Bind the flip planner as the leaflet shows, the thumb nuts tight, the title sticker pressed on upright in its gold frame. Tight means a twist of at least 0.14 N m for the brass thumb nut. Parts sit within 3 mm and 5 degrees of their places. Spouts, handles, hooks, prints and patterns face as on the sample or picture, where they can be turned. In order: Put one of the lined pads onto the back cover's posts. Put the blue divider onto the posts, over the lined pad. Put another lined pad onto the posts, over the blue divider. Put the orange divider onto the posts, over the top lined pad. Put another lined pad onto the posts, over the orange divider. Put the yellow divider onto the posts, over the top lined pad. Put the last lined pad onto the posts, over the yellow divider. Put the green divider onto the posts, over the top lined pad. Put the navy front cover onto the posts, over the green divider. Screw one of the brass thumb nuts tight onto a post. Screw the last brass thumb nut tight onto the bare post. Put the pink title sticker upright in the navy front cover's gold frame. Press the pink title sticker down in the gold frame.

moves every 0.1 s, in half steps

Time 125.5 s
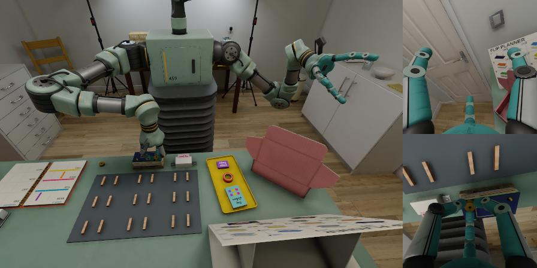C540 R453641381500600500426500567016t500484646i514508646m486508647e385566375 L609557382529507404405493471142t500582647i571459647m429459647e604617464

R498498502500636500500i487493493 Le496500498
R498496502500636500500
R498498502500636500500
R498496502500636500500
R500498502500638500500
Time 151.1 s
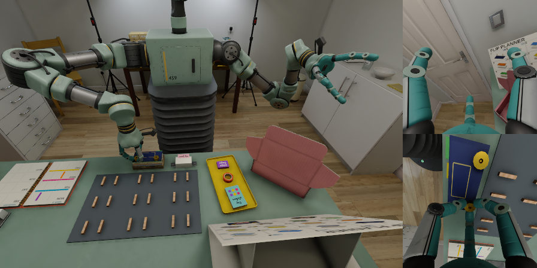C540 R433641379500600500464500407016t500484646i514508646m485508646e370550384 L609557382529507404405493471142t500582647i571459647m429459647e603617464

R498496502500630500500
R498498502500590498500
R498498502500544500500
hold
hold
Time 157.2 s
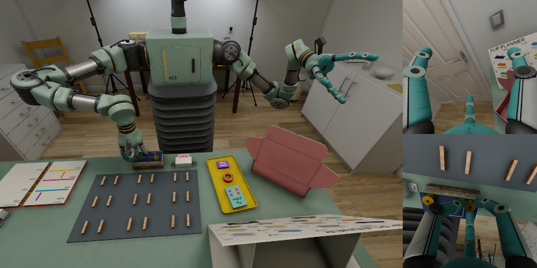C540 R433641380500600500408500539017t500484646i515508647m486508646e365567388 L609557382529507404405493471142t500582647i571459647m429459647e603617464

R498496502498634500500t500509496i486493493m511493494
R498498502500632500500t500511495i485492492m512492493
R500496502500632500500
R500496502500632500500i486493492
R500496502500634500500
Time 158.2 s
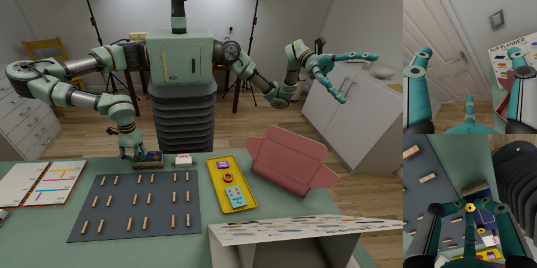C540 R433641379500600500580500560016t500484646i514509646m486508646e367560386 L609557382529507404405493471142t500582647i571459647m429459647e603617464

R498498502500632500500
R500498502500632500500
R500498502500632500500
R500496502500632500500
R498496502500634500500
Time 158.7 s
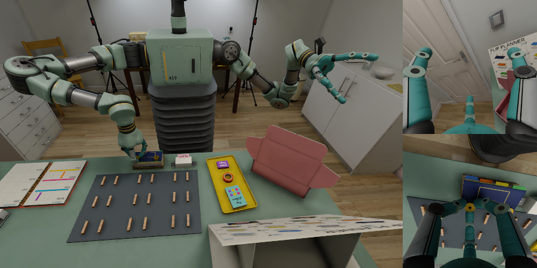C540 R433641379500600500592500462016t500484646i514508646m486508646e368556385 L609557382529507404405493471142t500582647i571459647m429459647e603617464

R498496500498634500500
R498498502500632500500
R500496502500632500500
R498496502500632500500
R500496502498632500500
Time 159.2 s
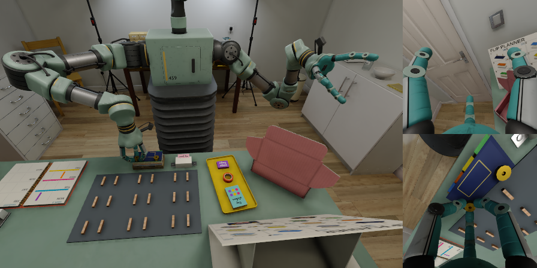C540 R433641379500600500513500401016t500484646i514508646m486508646e370552385 L609557382529507404405493471142t500582647i571459647m429459647e603617464

R498498502498632500500
R498498502500632498500
R498498502500634498500
R498496500500608500500
R498496502500564500500
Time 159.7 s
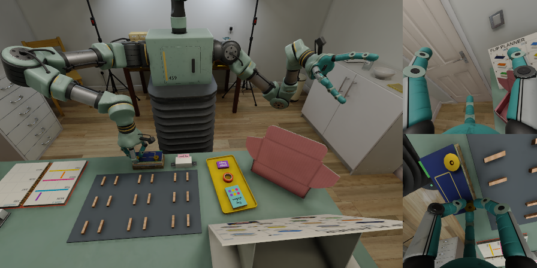C540 R433641379500600500426500432016t500484646i514508646m486508646e371549384 L609557382529507404405493471142t500582647i571459647m429459647e603617464

Ri485493492m512494494
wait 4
Rt500505497i492496496m506496497
Rt500499500i500499500m501500500
Rt500499500i501501500m499501500
Rt500498500i502502500m498501500
Rt500497500i503502500m497502500
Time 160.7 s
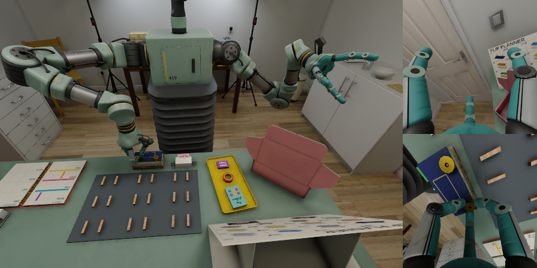C540 R433641379500600500423500436021t500482647i516510647m484509646e371549384 L609557382529507404405493471142t500582647i571459647m429459647e603617464

Rt500497500m497502500
Rt500497500
Ri502501500
hold
Rm499500500
R500498502500476500500
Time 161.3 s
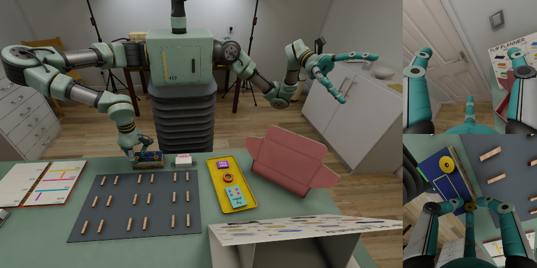C540 R433641379500600500423500436028t500478647i519512647m481511646e371549384 L609557382529507404405493471142t500582647i571459647m429459647e603617464

R500496502500432500500
R500496502500392500500
R498496502500372500500
R498498502500368500500
R498498502500368500500
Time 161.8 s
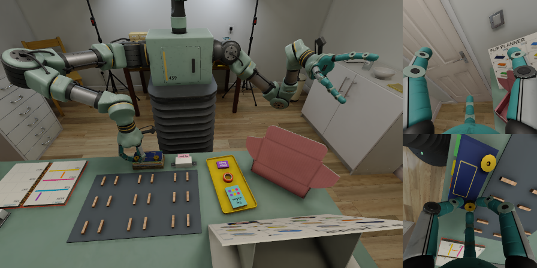C540 R433640379500600500499500400029t500478647i519512647m481511646e370551385 L609557382529507404405493471142t500582647i571459647m429459647e603617464

R498498500498368500500
R498498502498366500500
R498498502500366500500
R498498502500368500500
R500498500500368500500
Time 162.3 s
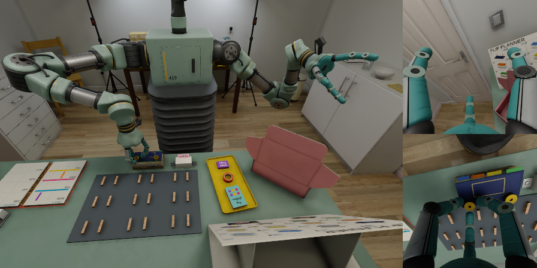C540 R433640379500600500586500449029t500478647i519512647m481511646e368554385 L609557382529507404405493471142t500582647i571459647m429459647e603617464

R498498502500368500500
R500498502500368500500
R498498502500368500500
R500498502500368500500
R498498502500368500500
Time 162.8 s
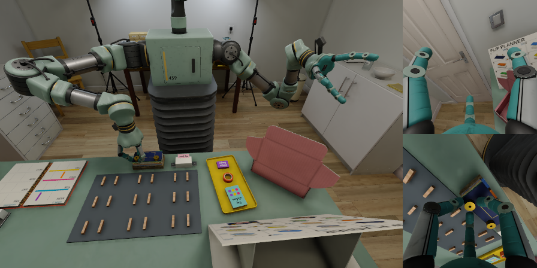C540 R433640379500600500588500548029t500478647i519512647m481511646e367557386 L609557382529507404405493471142t500582647i571459647m429459647e603617464

R498498502500366500500
R498498502498366500500
R500498502498368500500
R498498502500368500500
R498498502500368500500
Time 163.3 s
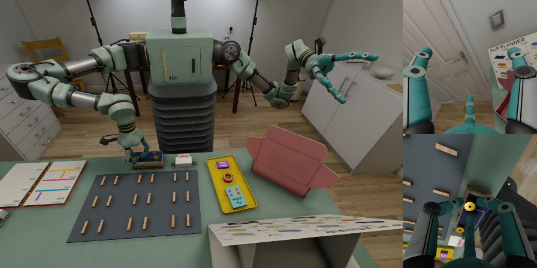C540 R433640379500600500502500600029t500478647i519512647m481511646e366561386 L609557382529507404405493471142t500582647i571459647m429459647e603617464

R498498502500368500500
R500498502500368500500
R500498502500368500500
R498500502500368500500
R498500502500368500500
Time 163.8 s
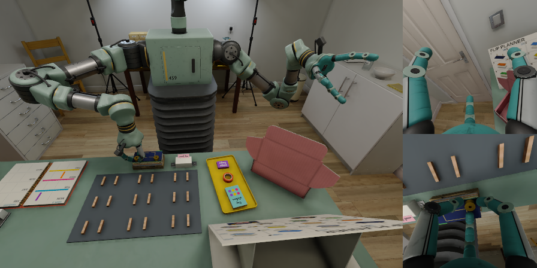C540 R433641379500600500415500552029t500478647i519512647m481511646e365565387 L609557382529507404405493471142t500582647i571459647m429459647e603617464

R498500502500366500500
R500500502500366500500
R498500502500392498500
R498498502500438498500
hold
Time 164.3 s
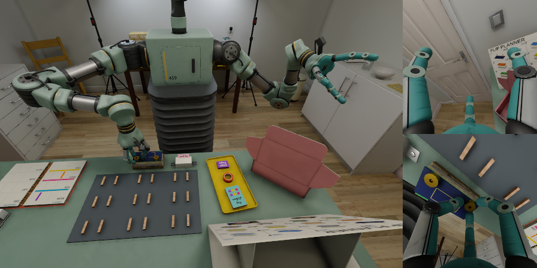C540 R433641379500600500403500475029t500478647i519512647m481511646e364569388 L609557382529507404405493471142t500582647i571459647m429459647e603617464

R500498502500496500500
hold
hold
R498498502t500505500i495497500m504498500
hold
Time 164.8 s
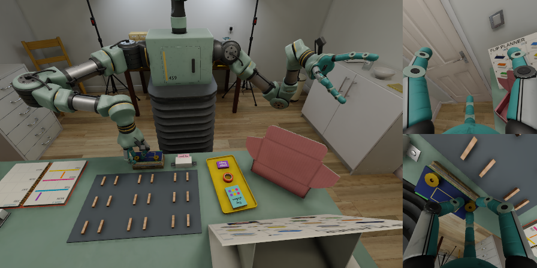C540 R433641379500600500403500475024t500480647i517510647m482510647e364569388 L609557382529507404405493471142t500582647i571459647m429459647e603617464

Rt500505500i495497500m504498500
Rt500505500i495497499m504498500
Rt500500499i499499499m504498500
Rt500503499i496497498m503498499
Rt500507496i490494495m508496495
Rt500509496i488493494m510495494
R500498502500524500500m509495495
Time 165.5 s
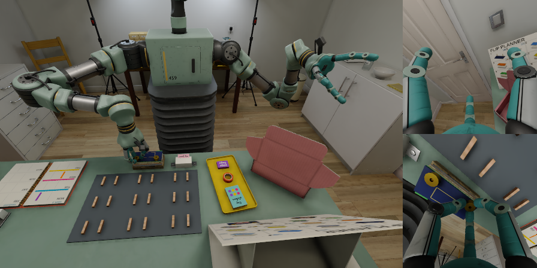C540 R433641379500600500403500475017t500484646i514509647m486508646e364569388 L609557382529507404405493471142t500582647i571459647m429459647e603617464

R500496502500568500500i490494495
R498496502500608500500t500507497
R498496500498628500500
R498498500500632500500t500508497i488494494m509494495
R500498500500632500500t500510496i486493493m511493494
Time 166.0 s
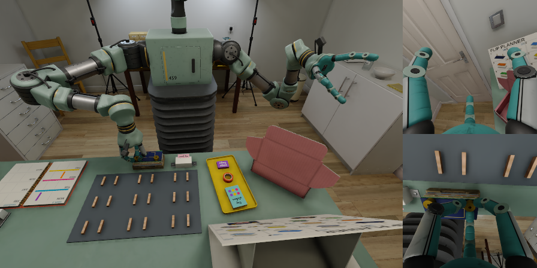C540 R433641379500600500413500549017t500484646i515508647m486508646e365566388 L609557382529507404405493471142t500582647i571459647m429459647e603617464

R500498502500632500500t500511495i485493492m512492493
R498496502500634500500
R498496502500634500500t500510495
R498496502500632500500i486492492
R500498502500632500500
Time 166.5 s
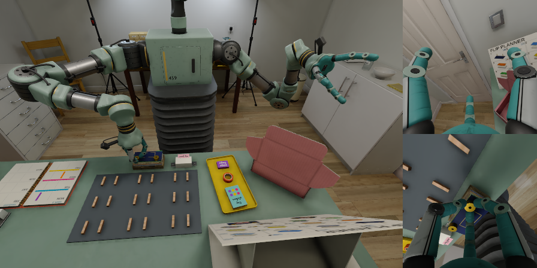C540 R433641379500600500498500600016t500484646i514508647m486508646e366563387 L609557382529507404405493471142t500582647i571459647m429459647e603617464

R500498502500632500500
R498496502500634500500
R498496502500632500500
R498496502500632500500
R500498502500632500500
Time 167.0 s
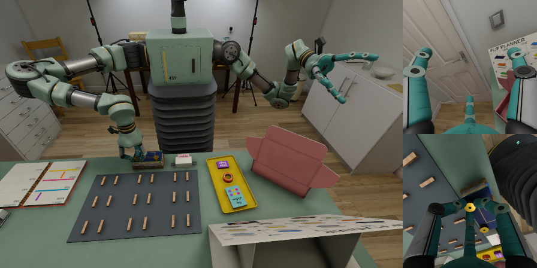C540 R433641379500600500585500552016t500484646i514508647m486508646e367559386 L609557382529507404405493471142t500582647i571459647m429459647e603617464

R500498502500634500500
R500498502500634500500
R498496502500632500500
R498496502500632500500
R498496500500632500500
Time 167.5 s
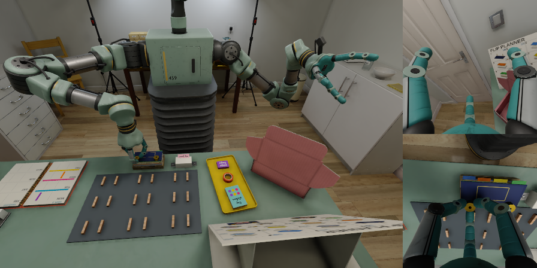C540 R433641379500600500588500452016t500484646i514508647m486508646e368555385 L609557382529507404405493471142t500582647i571459647m429459647e603617464

R498498502500632500500
R500498502500632500500
R498498502498632500500
R500496502498634500500
R498496502500634500500i485494492m512491493
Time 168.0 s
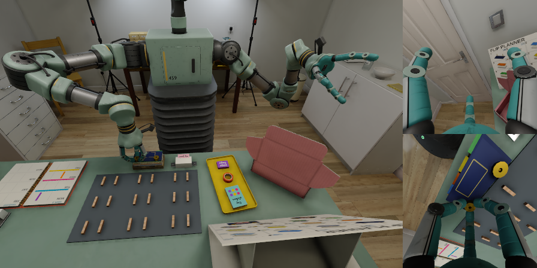C540 R433641379500600500503500400016t500484646i514508647m486508646e370552385 L609557382529507404405493471142t500582647i571459647m429459647e603617464

R498496500500634498500
R498498500500632498500
R498496502498606500500
R498496502500562500500
R500496502500524500500i487493493
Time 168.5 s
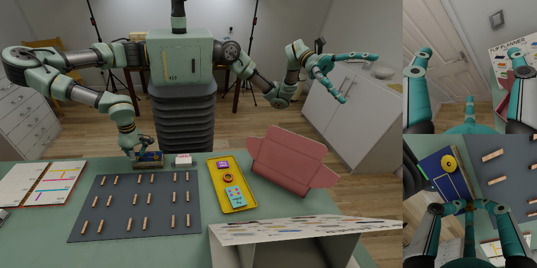C540 R433641379500600500424500434016t500484646i513509646m485507646e371549384 L609557382529507404405493471142t500582647i571459647m429459647e603617464

Rt500507497i491495496m508495496
hold
R498498502
Rt500504499i495497498m504497498
Rt500501500i499500500m500499500
Rt500499500i501501500m499501500
Rt500497499i502501499m498501499
Rt500496499i503502499m497502499
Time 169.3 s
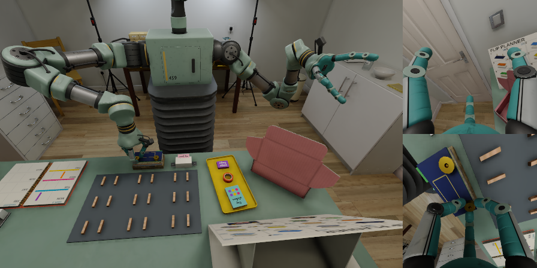C540 R433641379500600500423500436021t500482647i516509647m484509646e371549384 L609557382529507404405493471142t500582647i571459647m429459647e603617464

hold
Ri503502500
Rt500499500
R500496502500476500500m499501501
R500496502500430500500i501500500
